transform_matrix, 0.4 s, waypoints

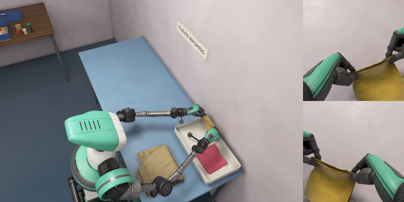R 820 -70 966, 73 40 -55, 60 -1 80, 0, tips 12 41 126, 17 54 126, 6 45 63, -10 43 56, -22 42 51. L 822 61 964, 73 -41 -55, -60 0 -80, 0, tips 15 -39 125, 16 -53 126, 6 -45 63, -10 -43 56, -22 -42 51. Base. Camera 24 -652 2320, 29 57 -77, 90 -43 2
right matrix: -0.320 0.601 0.732 0.820 0.915 -0.006 0.404 -0.070 0.247 0.799 -0.548 0.966; gripper: 0.000; thumb: 0.012 0.041 0.126; index: 0.017 0.054 0.126; middle: 0.006 0.045 0.063; ring: -0.010 0.043 0.056; little: -0.022 0.042 0.051
left matrix: -0.331 -0.603 0.726 0.822 -0.911 0.003 -0.413 0.061 0.247 -0.798 -0.550 0.964; gripper: 0.000; thumb: 0.015 -0.039 0.125; index: 0.016 -0.053 0.126; middle: 0.006 -0.045 0.063; ring: -0.010 -0.043 0.056; little: -0.022 -0.042 0.051
base: 0.000 0.000 0.000

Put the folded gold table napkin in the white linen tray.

right matrix: -0.318 0.603 0.732 0.820 0.916 -0.003 0.400 -0.071 0.243 0.798 -0.552 0.956; thumb: 0.019 0.081 0.106; index: 0.025 0.015 0.103; middle: 0.006 0.044 0.063; little: -0.021 0.041 0.051
left matrix: -0.322 -0.605 0.728 0.821 -0.912 -0.007 -0.410 0.061 0.253 -0.796 -0.549 0.953; gripper: 0.001; thumb: 0.020 -0.076 0.105; index: 0.024 -0.017 0.105; ring: -0.011 -0.043 0.055
